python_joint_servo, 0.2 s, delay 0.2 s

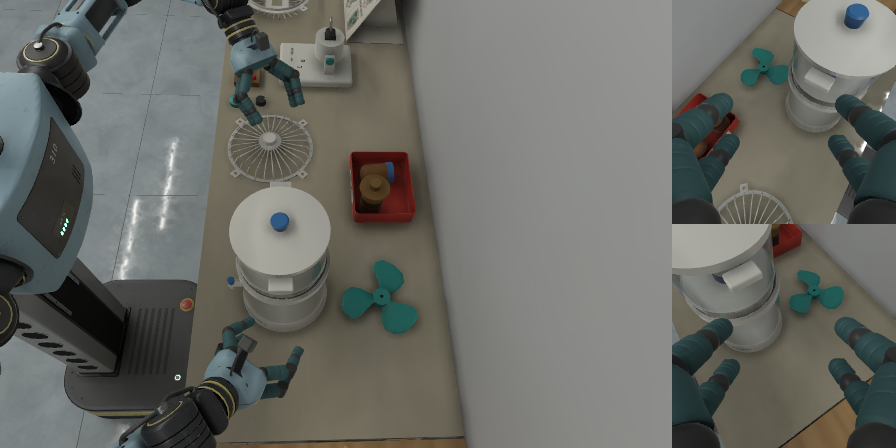R joints 30 87 -20 116 -61 57 -126, 476 -251 332, 41 65 -64, 85 -53 0, 75, tips 19 -45 131, 19 45 131, -19 46 131, -19 -45 131. L joints 93 80 -73 119 -64 59 -109, 475 195 390, 41 -64 -65, -84 -54 1, 75, tips 18 46 131, 19 -46 131, -19 -45 131, -19 46 131. Torso joints 701. Base. Camera 526 -455 1100, 7 49 -87, 100 -3 7
right.servo_j([0.524, 1.510, -0.351, 2.032, -1.071, 0.998, -2.192])
right.gripper.move(0.075)
right.move_thumb(0.019, -0.045, 0.131)
right.move_index(0.019, 0.045, 0.131)
right.move_middle(-0.019, 0.046, 0.131)
right.move_ring(-0.019, -0.045, 0.131)
left.servo_j([1.619, 1.403, -1.278, 2.071, -1.122, 1.034, -1.908])
left.gripper.move(0.075)
left.move_thumb(0.018, 0.046, 0.131)
left.move_index(0.019, -0.046, 0.131)
left.move_middle(-0.019, -0.045, 0.131)
left.move_ring(-0.019, 0.046, 0.131)
torso.move(0.701)
base.move(0.000, 0.000, 0.000)

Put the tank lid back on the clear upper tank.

right.servo_j([0.510, 1.534, -0.350, 2.032, -1.050, 0.983, -2.210])
right.gripper.move(0.076)
right.move_thumb(0.019, -0.046, 0.131)
right.move_index(0.019, 0.046, 0.131)
right.move_ring(-0.019, -0.046, 0.131)
left.servo_j([1.620, 1.403, -1.278, 2.072, -1.123, 1.034, -1.907])
left.move_middle(-0.019, -0.046, 0.131)
